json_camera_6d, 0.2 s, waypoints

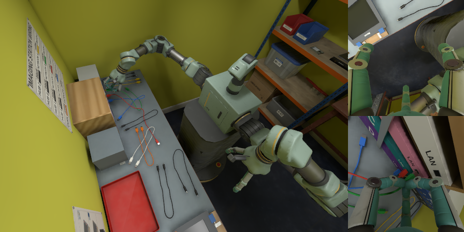R -407 -170 1017, -60 65 46, -71 -70 7, 1, tips 0 -9 133, 4 3 129, -9 6 132. L 262 203 605, -9 56 82, -50 -74 45, 142, tips 0 82 147, 71 -41 147, -71 -41 147. Base. Camera 1714, 9 -56 -82
{"right": {"position": [-0.407, -0.170, 1.017], "rotation": [-0.371, 0.283, -0.884, -0.707, -0.703, 0.072], "gripper": 0.001, "thumb": [0.000, -0.009, 0.133], "index": [0.004, 0.003, 0.129], "middle": [-0.009, 0.006, 0.132]}, "left": {"position": [0.262, 0.203, 0.605], "rotation": [-0.864, 0.368, -0.343, -0.495, -0.740, 0.455], "gripper": 0.142, "thumb": [0.000, 0.082, 0.147], "index": [0.071, -0.041, 0.147], "middle": [-0.071, -0.041, 0.147]}, "base": [0.000, 0.000, 0.000]}

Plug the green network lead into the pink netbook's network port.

{"right": {"position": [-0.406, -0.172, 1.016], "rotation": [-0.408, 0.345, -0.846, -0.715, -0.697, 0.061], "gripper": 0.000, "thumb": [0.000, 0.000, 0.127], "index": [-0.002, -0.001, 0.125], "middle": [0.002, -0.001, 0.124]}, "left": {"position": [0.262, 0.202, 0.605], "rotation": [-0.864, 0.367, -0.344, -0.495, -0.740, 0.455], "gripper": 0.142, "thumb": [0.000, 0.082, 0.147], "index": [0.071, -0.041, 0.147], "middle": [-0.071, -0.041, 0.147]}, "base": [0.000, 0.000, 0.000]}
